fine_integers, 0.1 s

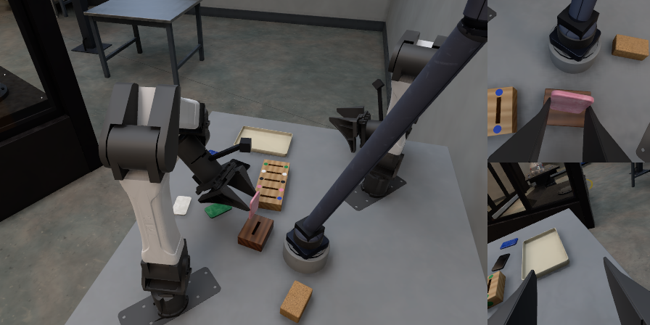R 277 -349 911, 85 48 -24, 46 -88 -12, 75. L 119 70 912, -57 -38 -73, -47 88 -8, 39. Camera -323 372 1458, 65 -42 -63, -54 -84 0
27717,-34863,91134,-21686,-4269,-16425,7500,11923,7043,91209,5498,-23543,3295,3882

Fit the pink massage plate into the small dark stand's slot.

27717,-34859,91133,-21685,-4269,-16424,7500,11633,6897,90905,6233,-22769,2929,2882
